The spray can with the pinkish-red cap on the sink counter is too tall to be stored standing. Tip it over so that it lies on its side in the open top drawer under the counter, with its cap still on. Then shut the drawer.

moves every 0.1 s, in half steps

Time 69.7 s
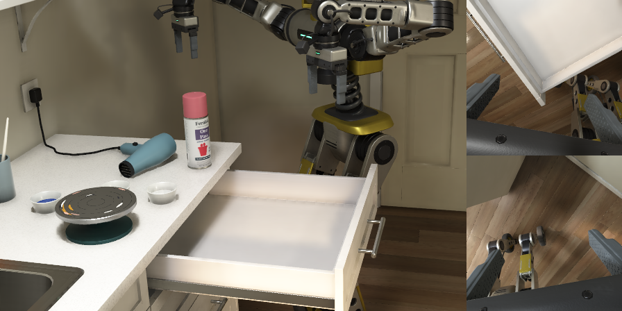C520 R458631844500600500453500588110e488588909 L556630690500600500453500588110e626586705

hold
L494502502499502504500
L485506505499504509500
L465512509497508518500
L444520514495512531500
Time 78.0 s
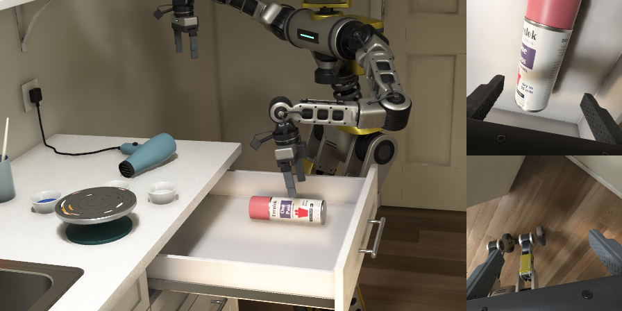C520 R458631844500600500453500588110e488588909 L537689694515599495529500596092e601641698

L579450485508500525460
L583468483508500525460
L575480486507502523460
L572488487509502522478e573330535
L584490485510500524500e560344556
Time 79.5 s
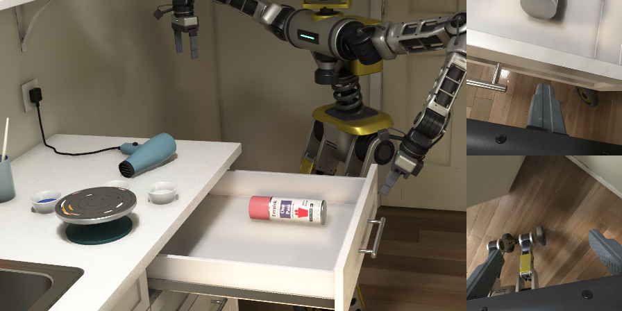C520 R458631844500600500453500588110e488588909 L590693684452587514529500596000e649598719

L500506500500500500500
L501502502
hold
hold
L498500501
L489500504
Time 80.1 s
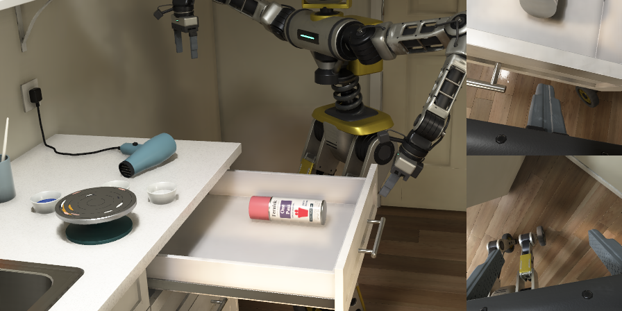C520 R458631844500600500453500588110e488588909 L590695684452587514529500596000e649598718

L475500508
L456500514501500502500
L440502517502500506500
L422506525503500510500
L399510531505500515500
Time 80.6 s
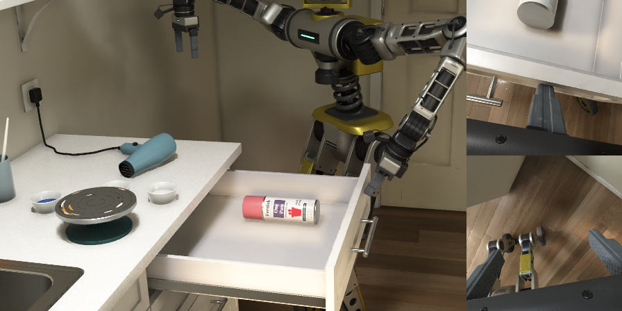C520 R458630844500600500453500588110e488588909 L578695688449585515529501596000e646599715

L391512533506500517500
L392512535506500517500
L392514535506500517500
L391514533506500519500
L391514533506500519500
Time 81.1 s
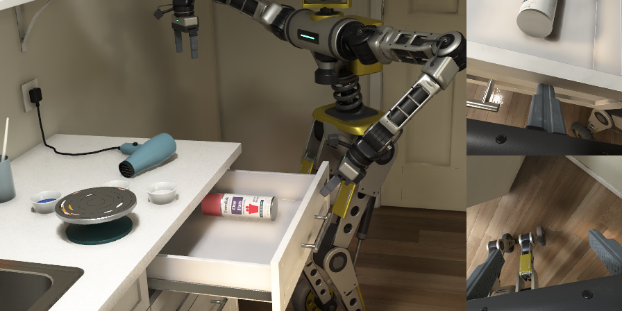C520 R458631844500600500453500588110e488588909 L550697696436575519528500596000e636609705

L393512533506500517500
L395512532506500517500
L395512532506500517500
L395514532506500517500
L395512532506500517500
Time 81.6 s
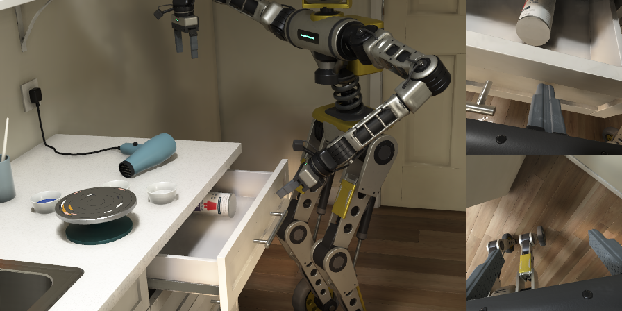C520 R458631844500600500453500588110e488588909 L521700705425562523529500596000e620622697

L395512532504500518500e437570495
L395512532504500518500e443580506
L399514531506498517500e444582514
L404512529505500515500e445578520
L418512525504500511500e447564519
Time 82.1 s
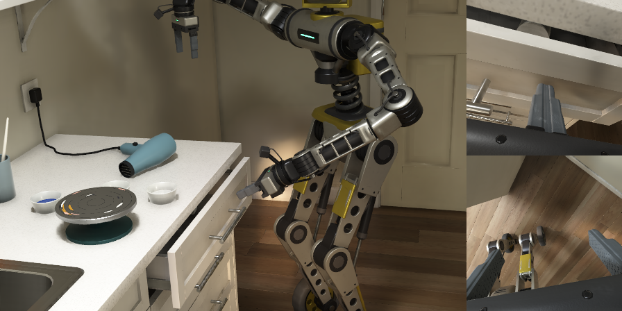C520 R458631844500600500453500588110e488588909 L494703713416548526529500596000e603642699

L431508520502500508500e451546518
L444502514502498506500e458524512
L455500510e462510506
L465500509
L475500506
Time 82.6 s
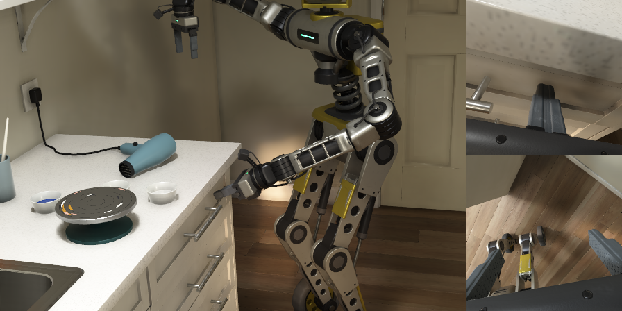C520 R458631844500600500453500588110e488588909 L479704718414544526529499596000e592649701

L488498502498500501500
L490498501
hold
hold
L499496498
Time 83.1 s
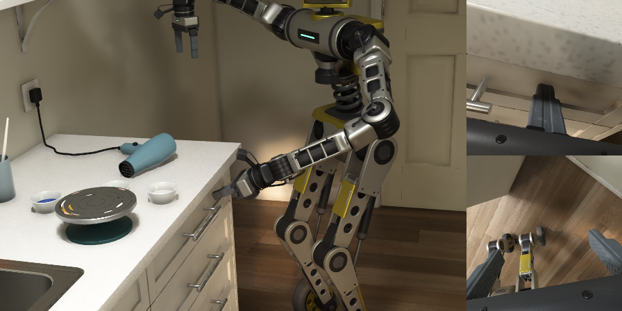C520 R458631844500600500453500588110e488588909 L479704718414544526529500596000e591649701

L513492496
L542488486
L568486478500500500540
L582482473500500500540
L586480474500500500540
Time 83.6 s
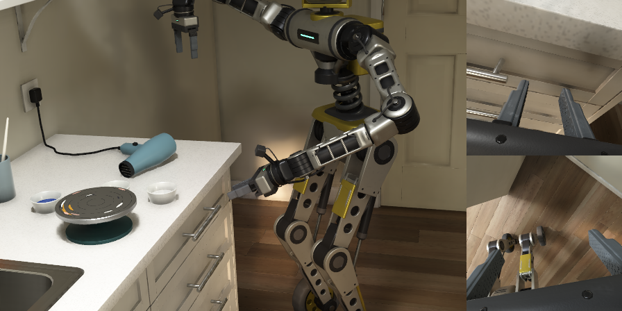C520 R458631844500600500453500588110e488588909 L494700713414544525528500596052e604645700

L582480475500502500540
L573482478500502500540e568480509
L551486483500500500529e550490511
L532492489e532494508
L513496496e514496504
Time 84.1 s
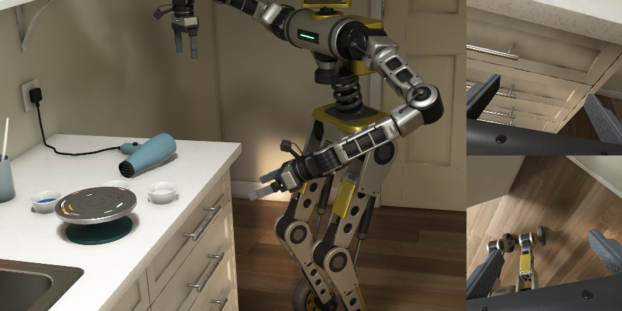C520 R458631844500600500453500588110e488588909 L509696709414544525529500596110e620640702

L504500499e503500501
Le500502500
hold
hold
hold
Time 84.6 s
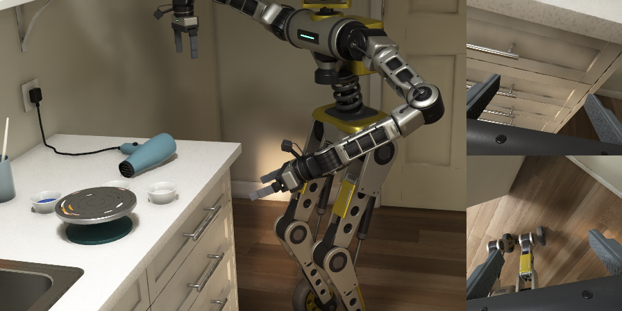C520 R458631844500600500453500588110e488588909 L509696709414544526529500596110e621640702

hold
hold
hold
hold
hold
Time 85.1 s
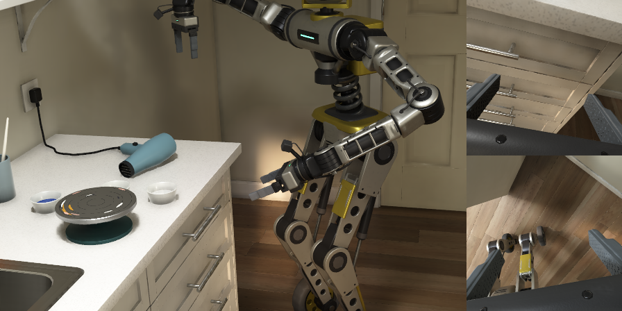C520 R458631844500600500453500588110e488588909 L509696709414544526529500596110e621640702

done
